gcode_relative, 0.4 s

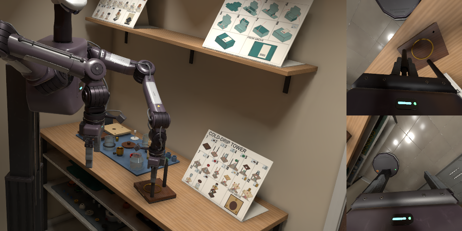R 269 -397 416, 0 0 -100, 0 -100 0, 110. L 461 38 118, 0 0 -100, 14 99 0, 17. Base. Camera 502 -1574 997, 1 94 -33, 99 2 10

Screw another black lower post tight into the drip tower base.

T2 G91 G1 X-0.1 Y0.8 Z-0.2 A0.3 B0.0 C-46.4 S0.0
